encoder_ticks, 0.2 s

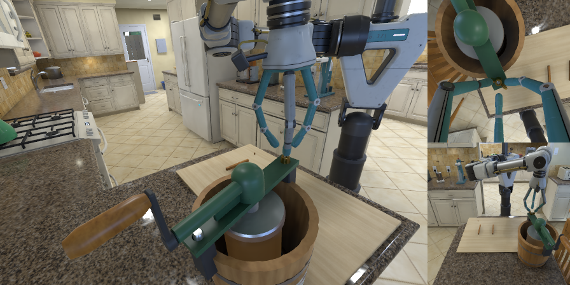R joints 95 44 -80 76 -84 106 21, 568 -223 310, -9 6 -99, -97 -22 7, 27, tips 0 -20 199, 17 10 199, -17 10 199. Torso joints 510. Base. Camera 950 -191 497, -81 -39 -43, -41 91 -6
3124,2551,1134,2917,1090,3250,2291,27,0,-20,199,17,10,199,-17,10,199,510,0,0,2048

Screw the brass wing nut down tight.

3115,2553,1143,2921,1083,3249,1984,28,0,-20,200,17,10,200,-18,11,200,510,0,0,2048
